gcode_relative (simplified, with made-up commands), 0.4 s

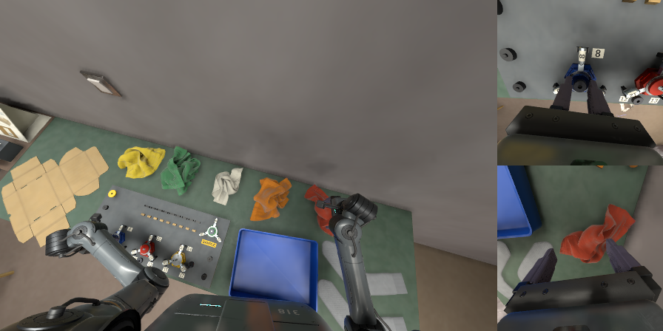R 299 -330 144, 0 0 -100, 100 0 0, 94. L 137 616 58, 0 0 -100, -33 -94 0, 31. Base. Camera 216 4 869, 36 2 -93, 7 -100 0

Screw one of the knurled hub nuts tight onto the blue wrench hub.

T2 G91 G1 X0.0 Y0.0 Z0.0 A0.0 B0.0 C0.0 S0.1
